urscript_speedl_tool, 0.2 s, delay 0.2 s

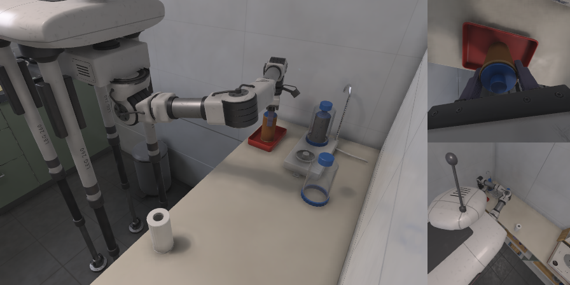R 231 555 952, 0 100 0, -15 0 -99, 57. Base. Camera 658, 0 58 82, 100 0 0

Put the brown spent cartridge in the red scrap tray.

speedl(in_tool([0.000, 0.000, 0.000, 0.00, 0.00, 0.00]), a=5)
rq_move(96)
set_base([0.000, 0.000, 0.00])
